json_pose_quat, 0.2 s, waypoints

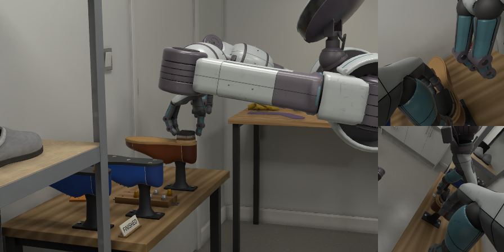R 544 -492 253, 1 0 -100, 26 97 0, 70, tips 22 13 153, 30 103 155, 6 103 154. L 597 -342 210, 0 0 -100, -97 25 0, 60, tips 21 -17 153, 30 -98 155, 6 -98 154. Base. Camera 411 1650 567, 9 -98 -17, -100 -9 -1
{"right": {"position": [0.544, -0.492, 0.253], "rotation": [0.007, 0.130, 0.991, 0.001], "gripper": 0.070, "thumb": [0.022, 0.013, 0.153], "index": [0.030, 0.103, 0.155], "middle": [0.006, 0.103, 0.154]}, "left": {"position": [0.597, -0.342, 0.210], "rotation": [0.001, 0.613, -0.790, 0.001], "gripper": 0.060, "thumb": [0.021, -0.017, 0.153], "index": [0.030, -0.098, 0.155], "middle": [0.006, -0.098, 0.154]}, "base": [0.000, 0.000, 0.000]}

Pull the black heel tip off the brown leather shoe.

{"right": {"thumb": [0.022, 0.012, 0.153], "index": [0.030, 0.103, 0.154], "middle": [0.006, 0.103, 0.155]}, "left": {"rotation": [0.004, 0.614, -0.789, 0.000], "gripper": 0.034, "thumb": [0.023, -0.039, 0.150], "index": [0.030, -0.081, 0.152], "middle": [0.006, -0.088, 0.153]}}
